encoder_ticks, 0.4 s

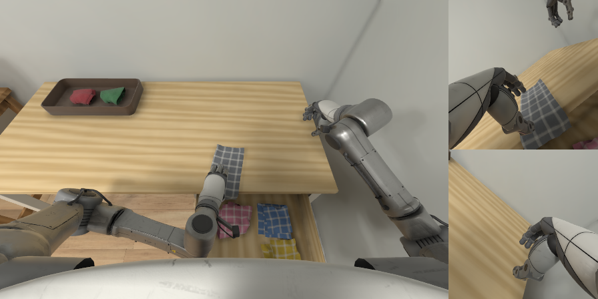R joints 10 41 -16 124 24 -73 30, 590 -318 991, 16 2 -99, 98 14 17, 51, tips 13 17 134, 25 84 135, 7 84 135, -11 84 132. L joints 30 30 -99 121 -41 -94 98, 398 8 893, 45 -8 -89, -88 14 -45, 68, tips 12 -9 134, 25 -93 135, 6 -93 135, -11 -93 132. Torso joints 835. Base. Head 0 56. Camera 125 -1 1521, 56 0 -83, 0 -100 0
2163,2513,1866,3463,2317,1216,2388,51,13,17,134,25,84,135,7,84,135,-11,84,132,2387,2387,917,3424,1586,981,3159,68,12,-9,134,25,-93,135,6,-93,135,-11,-93,132,835,0,0,2048,2049,2684

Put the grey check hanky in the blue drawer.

2163,2513,1866,3463,2317,1216,2388,51,13,17,134,25,84,135,7,84,135,-11,84,132,2436,2386,1010,3451,1817,1003,3096,68,12,-9,134,25,-92,135,6,-93,135,-11,-93,132,835,0,0,2048,2049,2684
